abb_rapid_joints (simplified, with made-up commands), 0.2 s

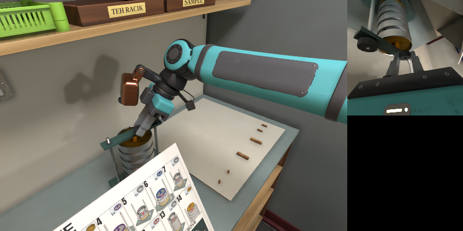R joints -12 1 93 35 70 -69, 691 261 1064, 17 59 -79, -96 27 0, 30. Base. Camera 252 413 1407, 71 -43 -56, -54 -84 -3
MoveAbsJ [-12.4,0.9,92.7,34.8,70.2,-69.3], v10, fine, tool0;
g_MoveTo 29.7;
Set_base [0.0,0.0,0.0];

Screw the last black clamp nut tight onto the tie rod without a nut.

MoveAbsJ [-15.9,3.8,88.5,34.5,70.9,-68.1], v300, fine, tool0;
g_MoveTo 20.0;
